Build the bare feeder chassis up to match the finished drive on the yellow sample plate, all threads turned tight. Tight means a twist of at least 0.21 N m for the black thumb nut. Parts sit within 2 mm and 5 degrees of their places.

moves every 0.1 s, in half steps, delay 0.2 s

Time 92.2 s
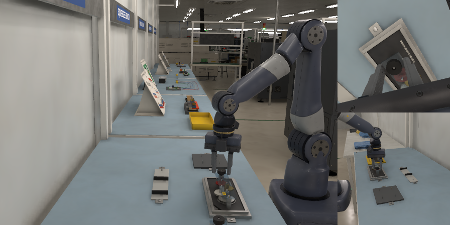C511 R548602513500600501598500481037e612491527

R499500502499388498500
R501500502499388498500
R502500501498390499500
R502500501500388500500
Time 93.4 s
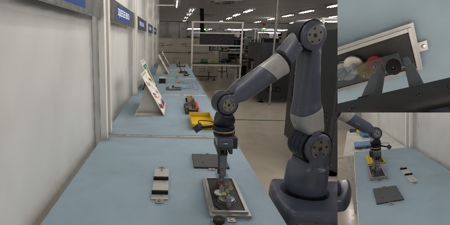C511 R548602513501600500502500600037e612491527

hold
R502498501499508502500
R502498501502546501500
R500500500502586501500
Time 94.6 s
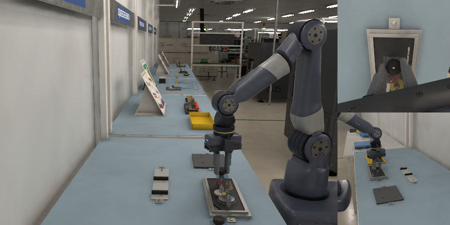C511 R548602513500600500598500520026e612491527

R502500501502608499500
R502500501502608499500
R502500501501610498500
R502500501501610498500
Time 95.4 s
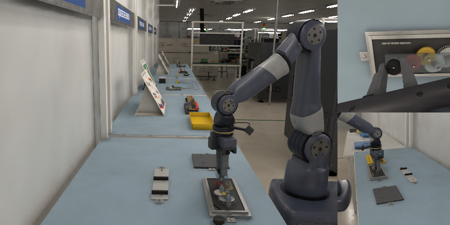C511 R548602513501600500516500401026e611491527

R502500501502610501500
R502500501502608499500
R502500501502608499500
R502500501502608499500
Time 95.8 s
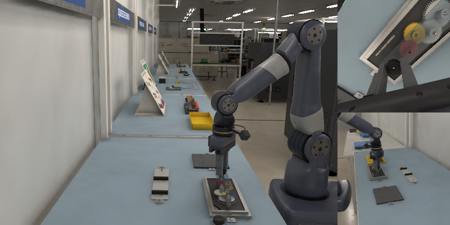C511 R548602513501600499440500420026e611491527

R500500500502608499500
R500500500502608499500
R500500500502608499500
R500500500502606501500
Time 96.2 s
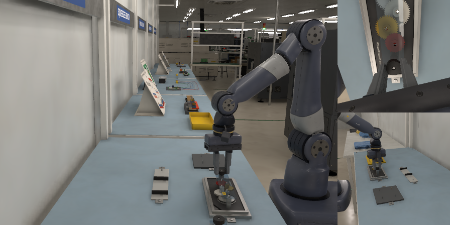C511 R548602513500600499401500488026e611491527

R500500500502610501500
R500500500500602500500
R500500500500564500500
hold
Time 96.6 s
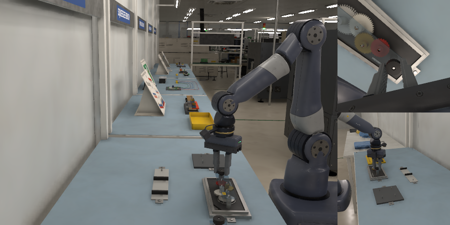C511 R548602513500600500423500563026e611491527

R501500502500506500500
hold
hold
hold
R502500501500502500520
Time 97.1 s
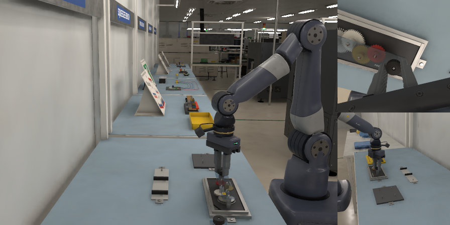C511 R548602513500600500443500582026e611491527

hold
hold
hold
hold
hold
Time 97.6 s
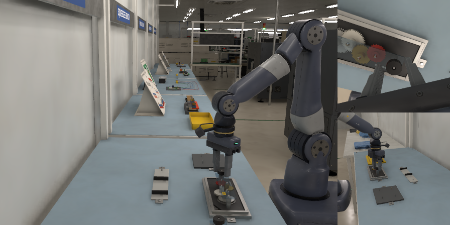C511 R548603513500600500443500582046e612491527

R499484502
R499460502
R508440502496500505500
R520428504489500516500
R528430504485500523500
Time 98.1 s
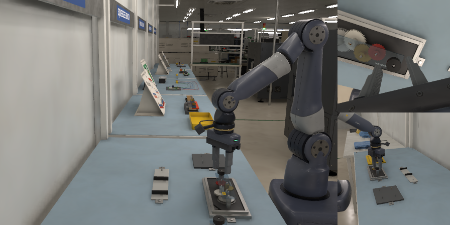C511 R548598513500600500443500582046e614490527

R532442503481500528500
R534452506479500529500
R534456506479500527500
R528462504482500524500
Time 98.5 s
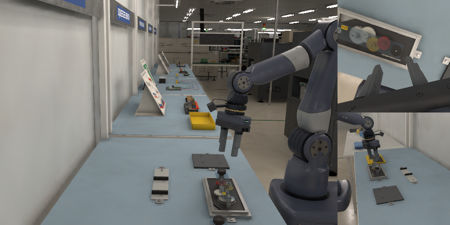C511 R553584514484598489444500583046e637491532

R520472502488500519500
R512482501492500512500
R506492502
hold
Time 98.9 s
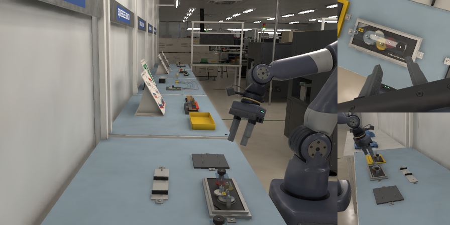C511 R560576515466591477444500583046e659496531

hold
hold
hold
hold
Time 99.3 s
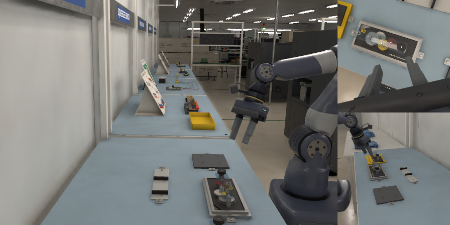C511 R561575515464590476444500583046e661497531

hold
hold
hold
hold
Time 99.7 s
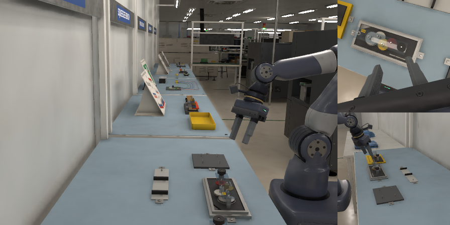C511 R561576515464590476444500583046e661497531

hold
hold
hold
hold
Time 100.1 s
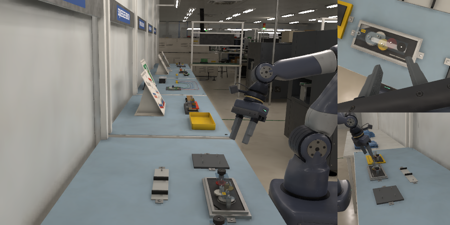C511 R561576515464590476444500583046e661497531

done
